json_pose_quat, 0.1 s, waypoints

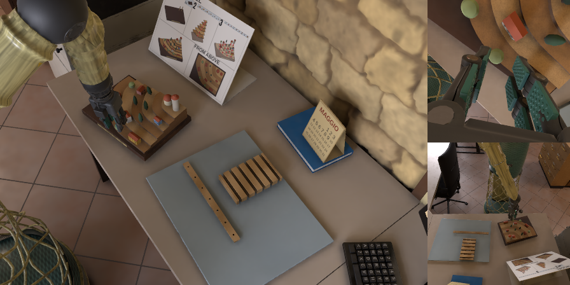R 611 54 98, 10 8 -99, 64 -77 0, 33. Base. Camera 427 -887 1217, 30 51 -81, 86 -52 0
{"arm": {"position": [0.611, 0.054, 0.098], "rotation": [0.020, -0.938, -0.340, -0.061], "gripper": 0.033}, "base": [0.000, 0.000, 0.000]}

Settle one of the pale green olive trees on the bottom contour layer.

{"arm": {"position": [0.610, 0.055, 0.094], "rotation": [0.021, -0.938, -0.340, -0.061]}, "base": [0.000, 0.000, -0.001]}
